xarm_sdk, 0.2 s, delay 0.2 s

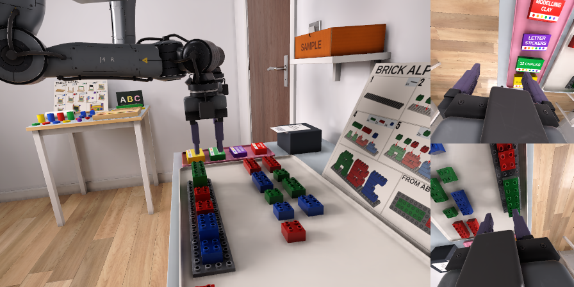R 294 -201 873, 0 0 -100, -99 -12 0, 44. L 319 138 880, 0 0 -100, 0 -100 0, 94. Base. Camera 323 -821 1062, -2 96 -28, 100 0 -7
right.set_servo_cartesian([294.2, -200.6, 873.0, 179.8, 0.0, -83.1])
right.set_gripper_position(401)
left.set_servo_cartesian([318.9, 138.4, 880.4, 179.9, 0.0, 0.0])
left.set_gripper_position(850)
base.move(0.0, 0.0, 0.0)

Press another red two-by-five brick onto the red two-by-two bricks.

right.set_servo_cartesian([361.1, -140.4, 840.5, 179.9, 0.1, -83.0])
left.set_servo_cartesian([319.5, 140.1, 880.8, 180.0, 0.0, 0.0])
base.move(0.0, 0.2, 0.0)
